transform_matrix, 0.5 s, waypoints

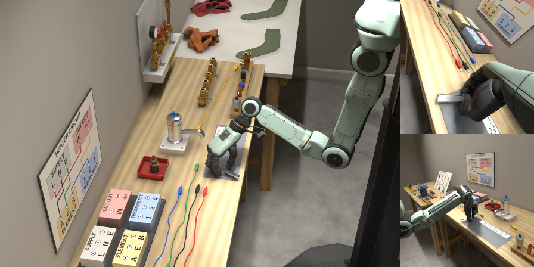R 503 -164 24, 0 0 -100, 96 27 0, 23, tips 20 34 149, 31 76 150, 8 76 149, -13 48 79. Base. Camera 866 1448 1471, -14 -78 -61, -98 18 -1
matrix: -0.272 0.962 0.001 0.503 0.962 0.272 0.002 -0.164 0.002 0.001 -1.000 0.024; gripper: 0.023; thumb: 0.020 0.034 0.149; index: 0.031 0.076 0.150; middle: 0.008 0.076 0.149; ring: -0.013 0.048 0.079
base: 0.000 0.000 0.000

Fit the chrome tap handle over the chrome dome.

matrix: -0.262 0.965 0.002 0.503 0.965 0.262 0.001 -0.164 0.001 0.002 -1.000 0.045; gripper: 0.005; thumb: 0.022 0.056 0.142; index: 0.029 0.065 0.147; middle: 0.007 0.065 0.145; ring: -0.013 0.049 0.073
